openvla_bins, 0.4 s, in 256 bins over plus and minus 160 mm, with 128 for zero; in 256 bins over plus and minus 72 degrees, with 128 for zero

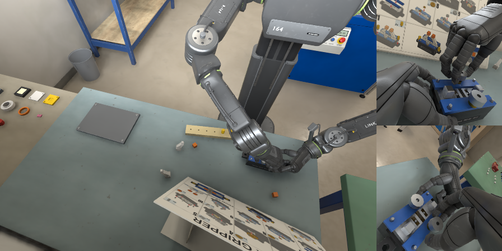R 255 119 652, -1 54 84, 100 7 -4, 28, tips 13 19 105, 20 59 106, 5 59 105, -8 34 55, -18 33 50. L 299 125 686, -80 8 59, 31 -80 51, 35, tips 13 -7 104, 13 -73 105, 5 -37 52, -8 -36 47, -18 -36 43. Base. Camera 677, -1 -54 -84

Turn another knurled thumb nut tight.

129 128 127 128 112 103 46 128 134 128 128 123 128 128 123 128 128 128 128 128 128 128 128 128 128 128 128 128 62 128 126 127 128 130 127 128 128 128 128 128 128 128 128 128 128 128 128
